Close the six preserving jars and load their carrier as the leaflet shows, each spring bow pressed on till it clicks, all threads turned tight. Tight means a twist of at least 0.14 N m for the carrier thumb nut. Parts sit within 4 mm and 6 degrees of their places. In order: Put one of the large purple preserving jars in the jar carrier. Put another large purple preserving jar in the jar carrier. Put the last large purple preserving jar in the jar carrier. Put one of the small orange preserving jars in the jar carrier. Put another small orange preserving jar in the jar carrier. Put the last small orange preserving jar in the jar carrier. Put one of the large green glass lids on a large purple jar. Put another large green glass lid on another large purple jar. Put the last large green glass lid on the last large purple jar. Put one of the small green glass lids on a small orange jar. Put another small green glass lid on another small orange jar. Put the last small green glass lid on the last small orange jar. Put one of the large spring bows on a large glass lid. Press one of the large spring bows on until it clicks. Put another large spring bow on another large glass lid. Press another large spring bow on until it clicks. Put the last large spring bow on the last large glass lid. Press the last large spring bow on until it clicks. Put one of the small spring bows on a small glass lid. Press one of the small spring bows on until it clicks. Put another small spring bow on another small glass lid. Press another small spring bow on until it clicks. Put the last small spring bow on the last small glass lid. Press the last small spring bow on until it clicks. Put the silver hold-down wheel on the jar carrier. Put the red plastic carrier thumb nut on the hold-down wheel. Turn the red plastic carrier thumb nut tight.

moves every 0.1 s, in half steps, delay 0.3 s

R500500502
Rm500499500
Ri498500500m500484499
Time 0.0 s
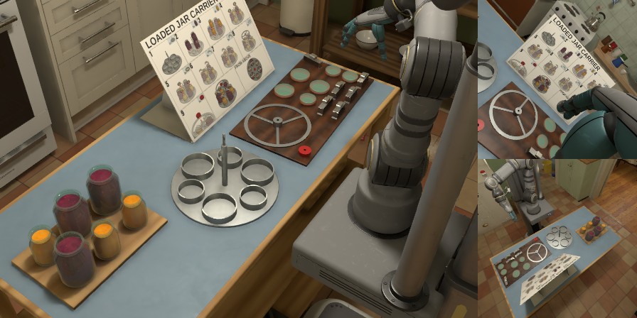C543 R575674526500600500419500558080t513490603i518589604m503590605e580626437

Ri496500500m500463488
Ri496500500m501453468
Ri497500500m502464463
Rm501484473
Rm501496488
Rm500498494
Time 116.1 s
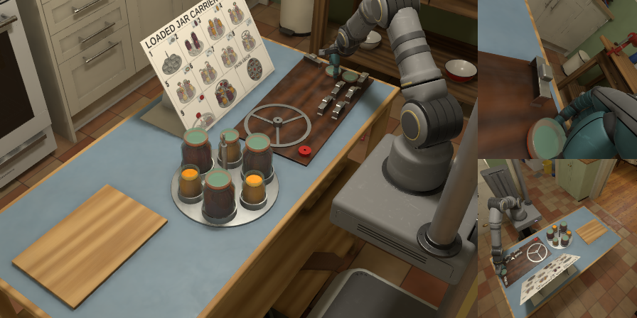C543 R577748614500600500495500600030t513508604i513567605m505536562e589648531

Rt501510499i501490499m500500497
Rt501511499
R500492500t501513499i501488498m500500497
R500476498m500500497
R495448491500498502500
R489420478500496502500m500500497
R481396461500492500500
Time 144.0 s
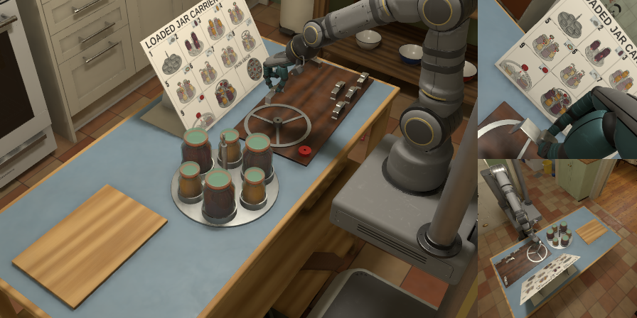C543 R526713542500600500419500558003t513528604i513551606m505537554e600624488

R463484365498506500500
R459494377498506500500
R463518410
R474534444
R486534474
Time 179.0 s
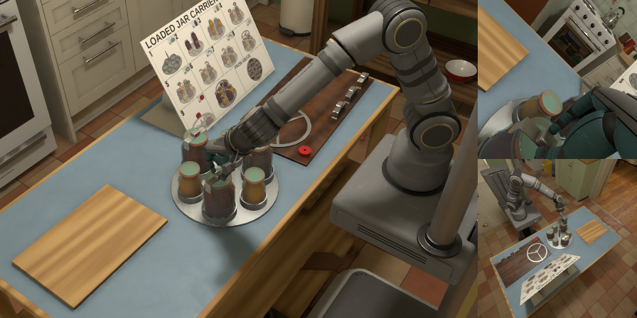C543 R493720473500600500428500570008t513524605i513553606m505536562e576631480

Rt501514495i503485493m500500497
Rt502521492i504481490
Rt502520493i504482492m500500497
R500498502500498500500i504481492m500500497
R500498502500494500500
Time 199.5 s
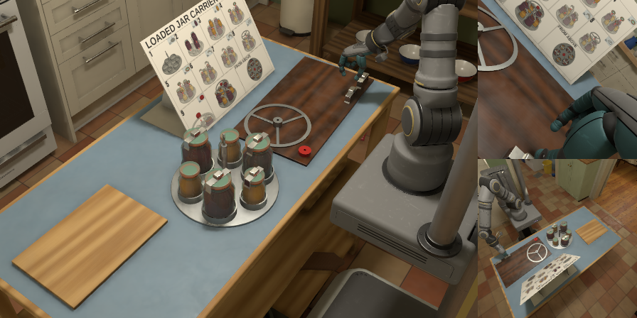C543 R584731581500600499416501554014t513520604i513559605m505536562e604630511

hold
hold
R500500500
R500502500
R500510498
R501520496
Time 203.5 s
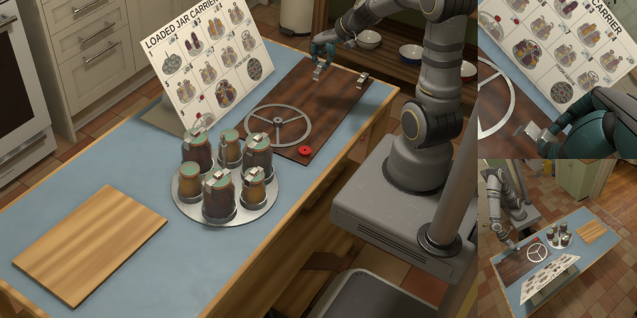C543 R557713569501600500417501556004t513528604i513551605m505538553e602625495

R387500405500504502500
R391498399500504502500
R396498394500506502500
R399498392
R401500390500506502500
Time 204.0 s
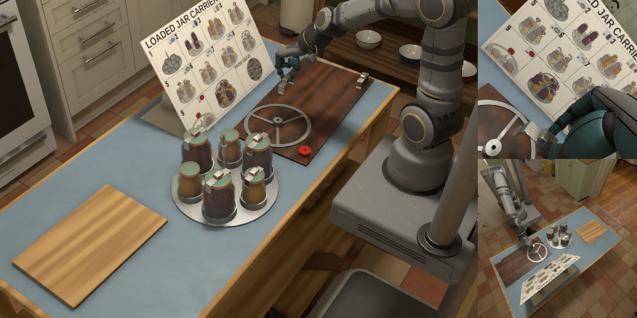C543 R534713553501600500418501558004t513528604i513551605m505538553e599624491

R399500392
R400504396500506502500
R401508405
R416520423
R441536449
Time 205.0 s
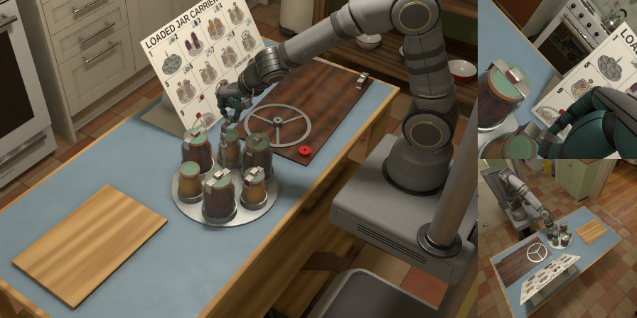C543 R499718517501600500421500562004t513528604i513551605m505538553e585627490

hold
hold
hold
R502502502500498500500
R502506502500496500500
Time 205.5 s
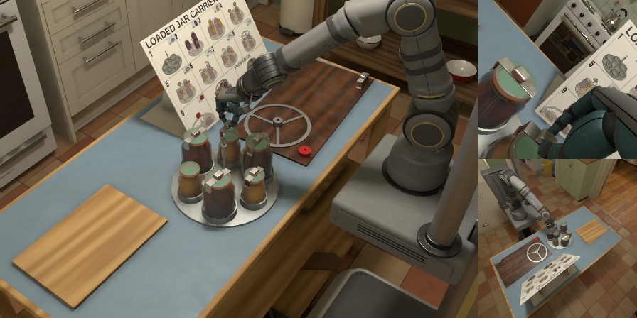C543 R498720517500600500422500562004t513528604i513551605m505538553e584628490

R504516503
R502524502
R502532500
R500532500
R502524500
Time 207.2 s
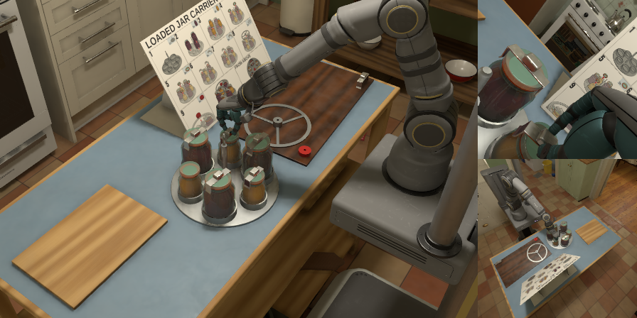C543 R499726517500600500420500560007t513526604i513553605m505538553e581629491

R520490485t500498500i500501500m500500505
R518500486t500498500i500501500m500500506
R511510492m500500502
R507514495m500499504
R504516501
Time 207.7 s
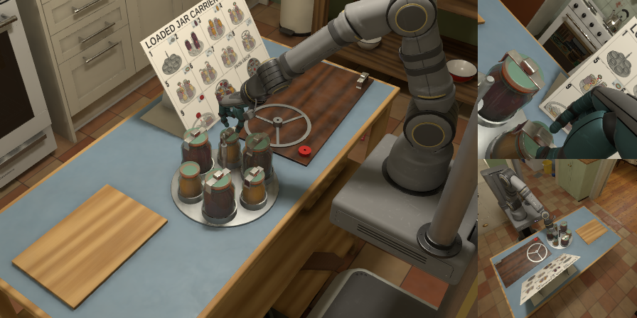C543 R501722515500600500421500561011t513523604i513556605m505537555e585628489

R502514500m500500504
R502520500i499501500m500500502
R502526500
R502528500m500500501
R502526502i500502501
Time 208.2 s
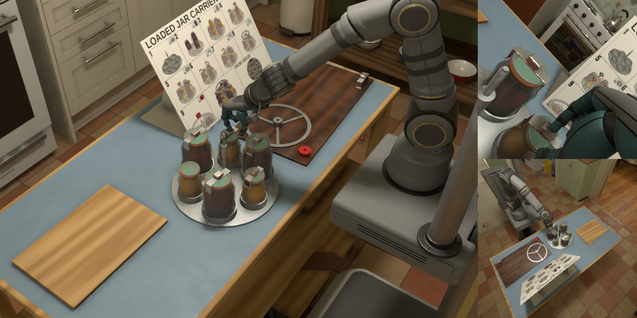C543 R502723514499600501421499561012t512522604i513557605m505536561e585627489

R502518502i500502502
R504508501
R502494500i500503502
R502482500
R502482502i500503501
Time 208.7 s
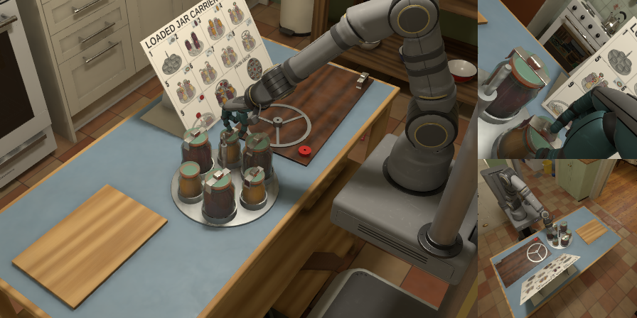C543 R502724514498600501421498561012t512522604i513556604m505536562e584628488

R500484502i500501500
Ri500499499
hold
hold
hold
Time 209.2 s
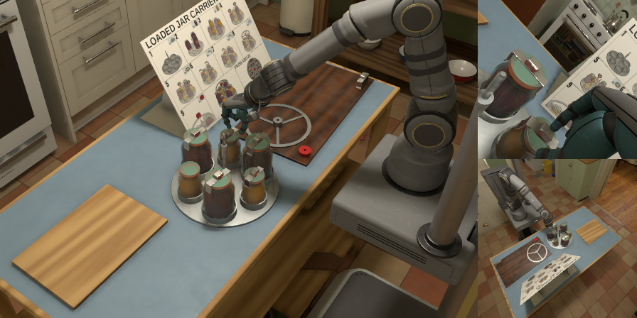C543 R503722514500600500421500561013t512522604i513559606m505536562e586627488

R516488516t500499500
R535478535i500501500
R561476564498502500500
R578480586498506500500
R590488604500510500500
R594494615500512500500
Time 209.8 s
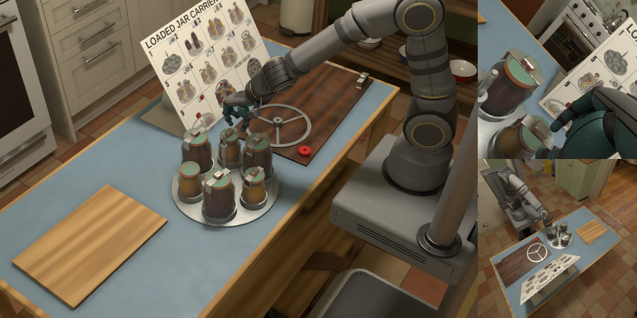C543 R504720516500600500421500561013t512521604i513558605m505536563e588626488

R596498619500514500500
R593500621500516500500
R593500623500516500500
R593500621500516498500
R598500619500514498500
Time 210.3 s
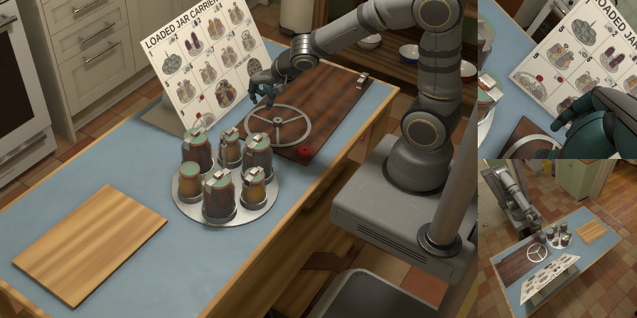C543 R521718535500600499424500565014t512521604i513559605m505536563e597624488

R600500616502510498500
R607500613
R610500607502500500500
R614500602500494500500
R618500594500490500500
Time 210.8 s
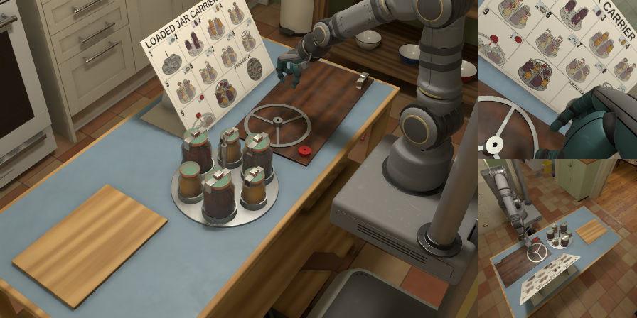C543 R539718558500600499432501573014t512521604i513559605m505536563e599625492

R622500589500484500500
R625500585502480500500
R628504581502478500500
R628512579502478500500
R624532575500478500500
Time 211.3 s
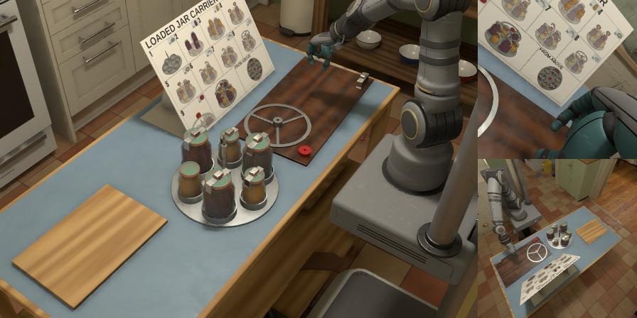C543 R561718577500600499429501571014t512521604i513559605m505536563e601626500

R617552572500478500500
R600576561500482500500e543558591
R583590553500486500500
R559588539
R540574528502494500500
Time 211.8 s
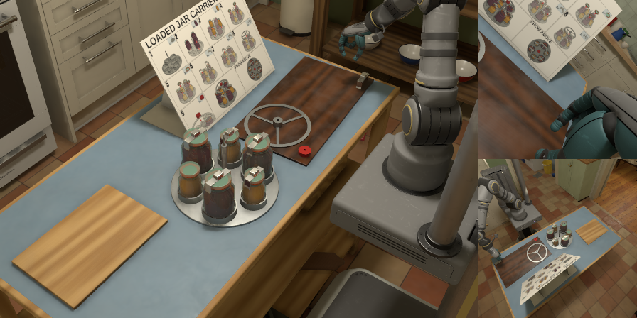C543 R585721593500600499420500560014t512521604i513559605m505536563e606632515

R522550515
hold
R504510503500500498500
hold
hold
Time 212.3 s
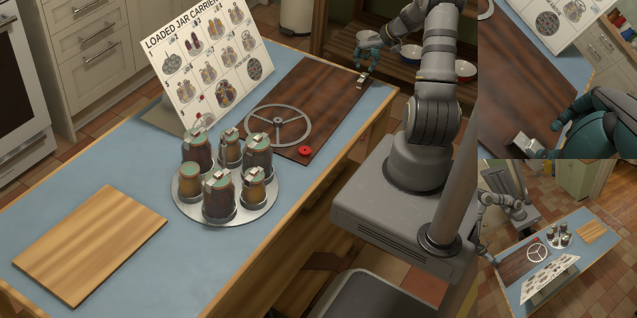C543 R598737601499600499416500554014t512521604i513559605m505536563e613643528

hold
R498508500
R496518497
R496524497
R498524500
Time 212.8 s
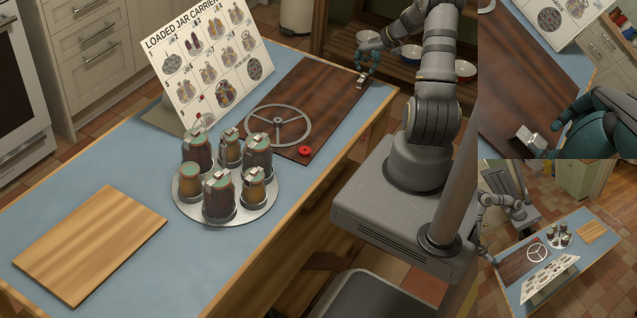C543 R598738601500600499416500554014t512521604i513559605m505536563e613643529

R498516500
hold
R498502500502500500500
hold
hold
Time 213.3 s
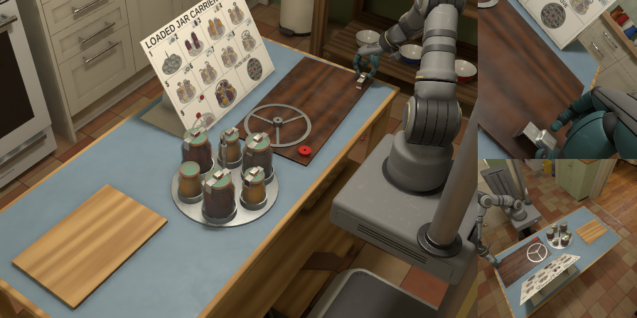C543 R598742601500600499416501554014t512521604i513559605m505536563e613645530

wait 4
R498500500
hold
hold
R500500498t501504500i500496500
hold
R500500500t500504500
Rt500503500i500496500
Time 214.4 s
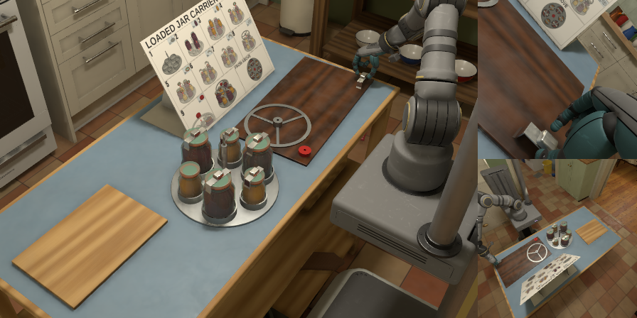C543 R598742601500600500416500554014t512521604i513559605m505536563e614645530

Rt500503500i500496500
Rt500503500i500496500
Rt500503500i500496500
Rt500502499i500497499
Rt500507498i501493498m500500498
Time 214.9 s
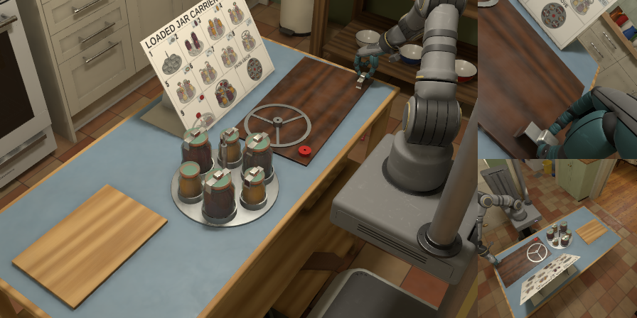C543 R598742601500600500416500554006t513526604i513553605m505536562e614645530

Rt501512496i502488495m500500497
R500490500
R498474500t501513496i502488496m500500497
R493448495m500500497
R484422487
R469398477m500500497
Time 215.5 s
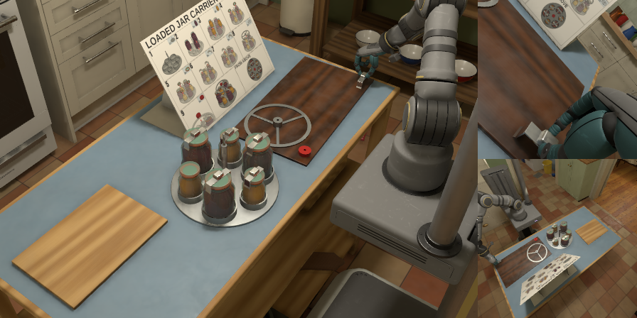C543 R598742601500600500416500554004t513527604i513550605m505536560e614645530

R456382467500502500500
R439378459
R422386450m500500498
R403408443498502500500
R386432437
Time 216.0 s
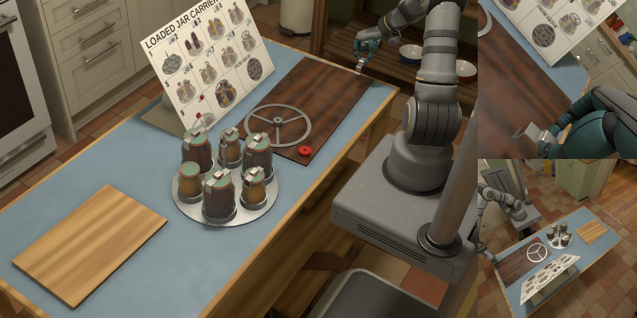C543 R593725597500600501416500554004t513527604i513551605m506537556e611637522

R377458431498502500500m500501498
R371478431
R367490428500502502500
R367498428500502502500
R365500426
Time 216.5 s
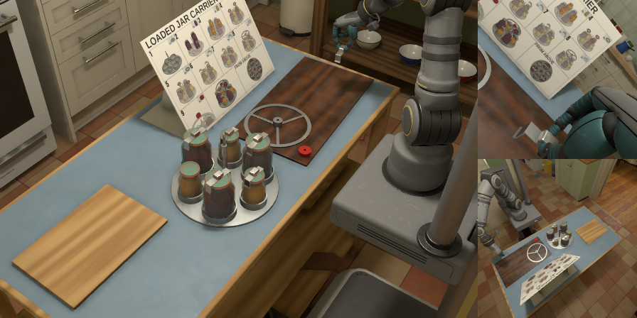C543 R576710587501600500417500555004t513527604i513551605m506537554e605628505

R367500426500502500500
R368498424500504500500
R370498420
R373498415
R378498409500502502500
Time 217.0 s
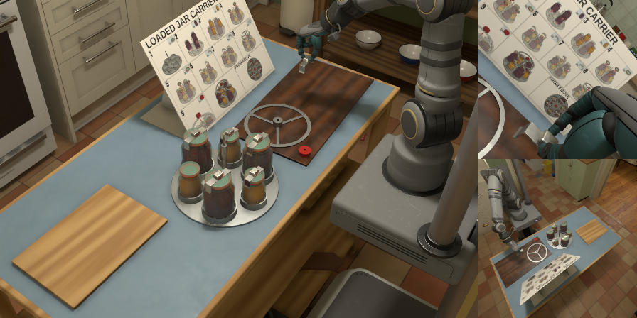C543 R548709571500600500418500557004t513527604i513551605m506538553e601626497

R383500404500502502500
R390500397500504502500
R397500390
R404498383
R408498379
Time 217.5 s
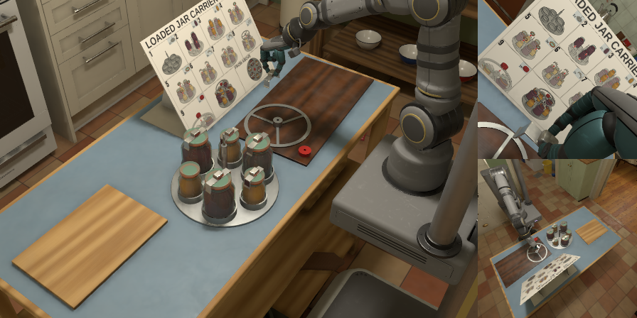C543 R524709554500600500418500558004t513527604i513551605m506538553e597625494

R413498376500504502500
R417498375
R417498375
R419498375500504500500
R417500375
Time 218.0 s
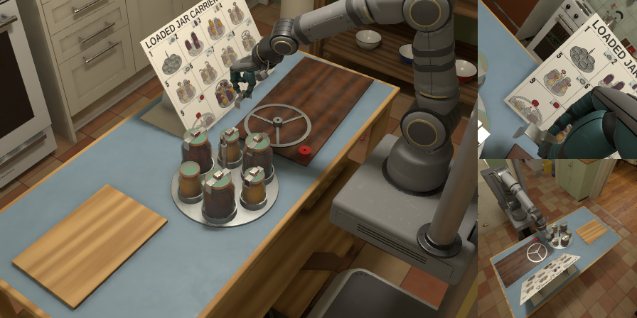C543 R505709531500600500419500559004t513527604i513551605m506538553e592626490

R415500374
R415502376498504502500
R416512383
R421528393
R434544415500502500500
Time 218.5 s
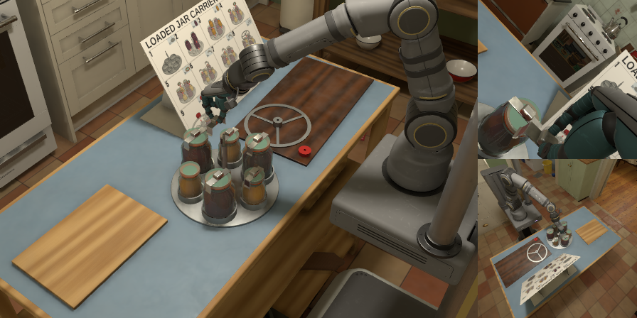C543 R489709506501600500421500561004t513527604i513551605m506538553e584628488

R454556445
R476550472
R491534491
hold
hold
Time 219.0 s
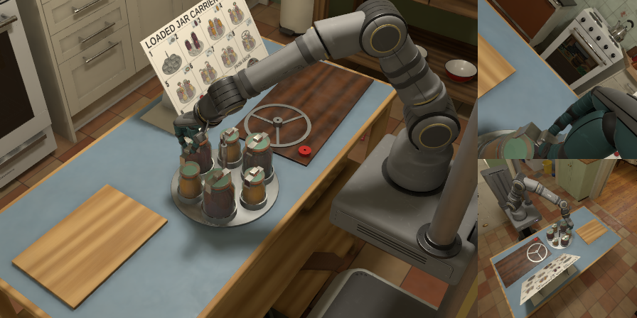C543 R476716488501600500422500562004t513527604i513551605m506538553e569635483

hold
hold
R500498502t503512496
hold
R502500502
R504506503
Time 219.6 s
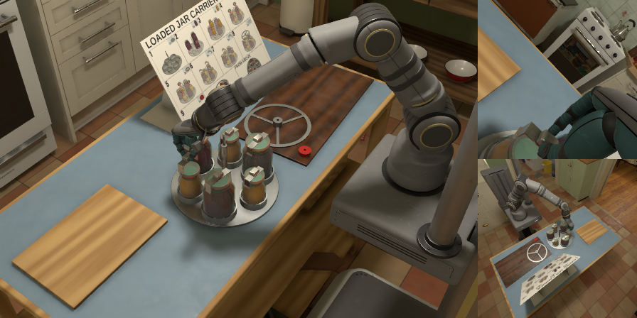C543 R475719487500600500422500562004t513527604i513551605m506538553e567637483

R504514503
R504522501
R502530500t500512496
R502532500
R502528502
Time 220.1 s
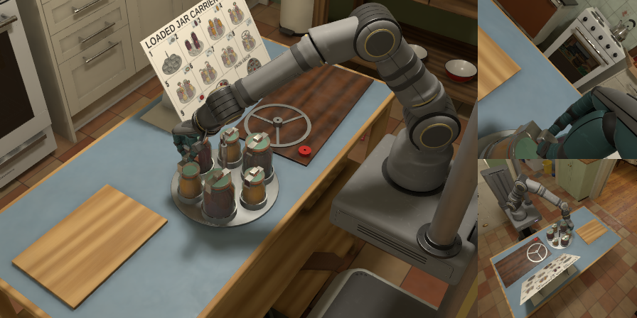C543 R475719487500600500422500562004t514527604i513551605m506538553e567637483

hold
hold
hold
hold
R500500502
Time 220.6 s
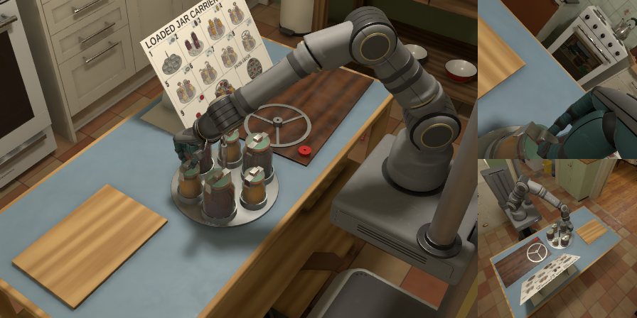C543 R475725487500600500422500562004t514528604i513551605m506538553e565638482

hold
Rt500506498i501494498
Rt500501500i500499500
Rt500499500i500501500
Rt500499500i500502500
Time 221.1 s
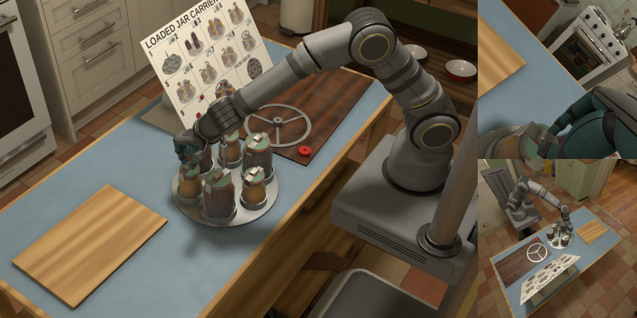C543 R475726487500600500422500562004t514528604i513551605m506538553e565639482

R502492502t500498500i500502500
R502482500t500497500i500503500
R508476497
R516476490t500498500i500503500m500499504
R522484487t500498500m500499506
R522494485m500499506
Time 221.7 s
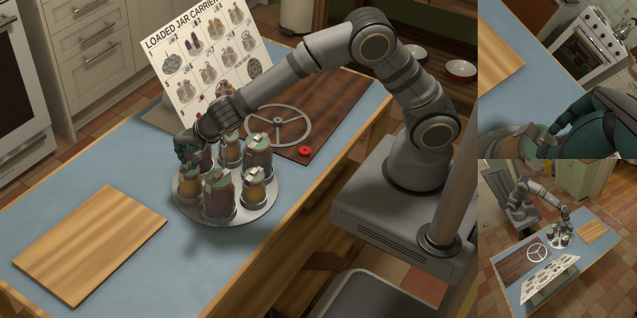C543 R475725487500600500422500562009t513524604i513554605m506538553e565638482

R518504490m500500505
R509512493m500500504
R504516499m500500502
R502518500500502500500m500500502
R502520502
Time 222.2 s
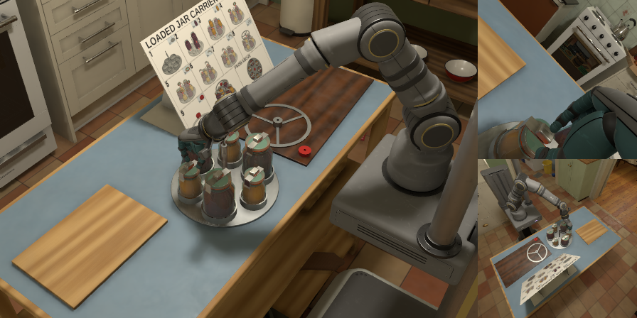C543 R479722484500600500422500562012t513522604i513557605m506536559e568636481

R502526502i500501500
R502530502
R502532500
R502526500
R504516501i499504502
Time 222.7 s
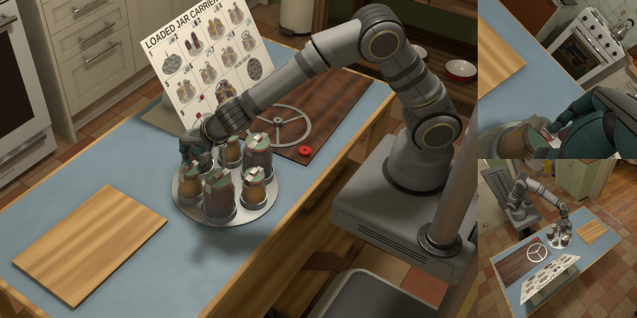C543 R479724484499600500422499563012t513522604i513556605m506536562e568636480

R504502501
R504486501
R502480502i499504502
Rt500499500
Ri500499500
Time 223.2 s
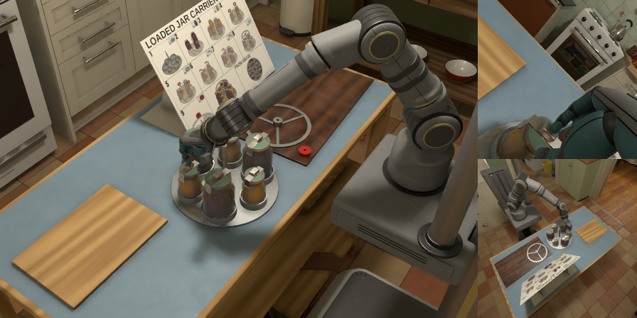C543 R479724484498600501422498563012t513522604i513556605m506536562e568636480

R502494502
hold
hold
hold
hold
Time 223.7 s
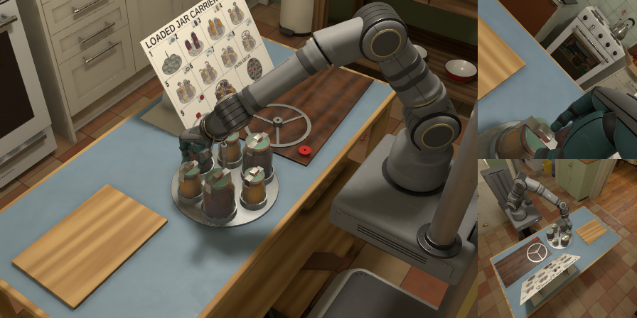C543 R479722484500600500422500563014t513521604i512559606m506536562e569636481

hold
R501498504
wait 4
R507482519500498500500t500495500i501504499
R516464541500496500500t500493500i501506499
R525456576500494500500
R531458606500490500500i500503500
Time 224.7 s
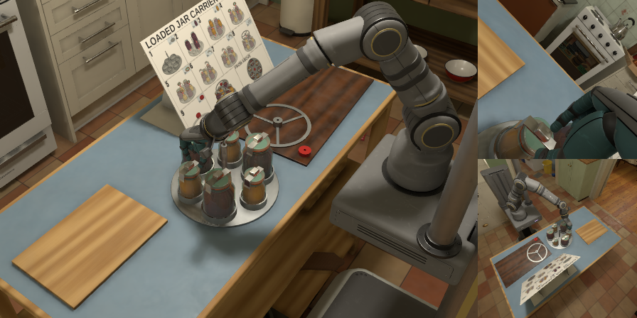C543 R479721484500600500422500563014t513521604i512559606m506536562e569635481

R532472630500490500500
R533484644500488500500
R543492646500488500500
R558496644500488500500
R578498631500488500500
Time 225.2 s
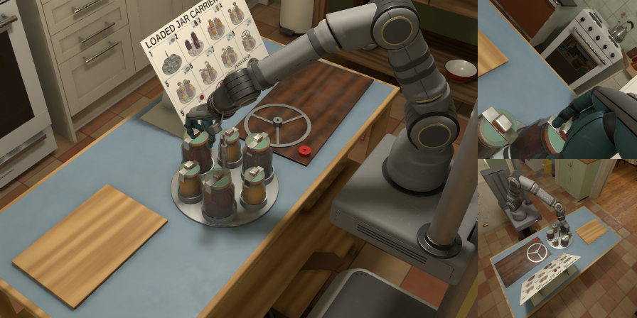C543 R483715498500600500419500559023t513514604i513564605m506536562e576631486

R598500617500488500500
R615502598500486500500
R627504583500486500500
R630518576500488500500
R627536573502488500500
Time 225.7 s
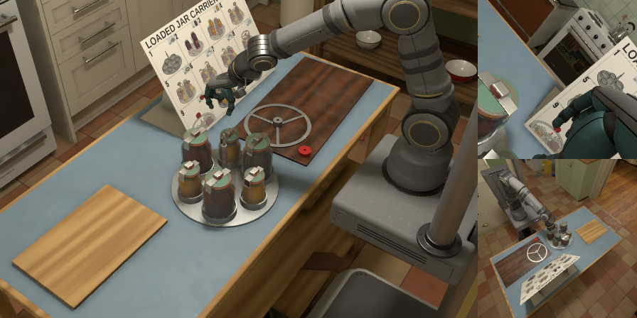C543 R495714525500600500415500553023t513514604i513564605m506536562e584628494

R613566573502490500500
R597590571500490500500
R575608566
R558612559500494500500
R542600547
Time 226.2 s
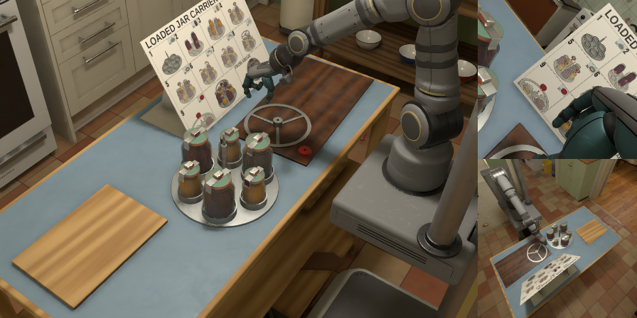C543 R519719540500600500411500545023t513514604i513564605m506536562e596626496

R529580537502496500500
R517550523
R508526511
R503510505
hold
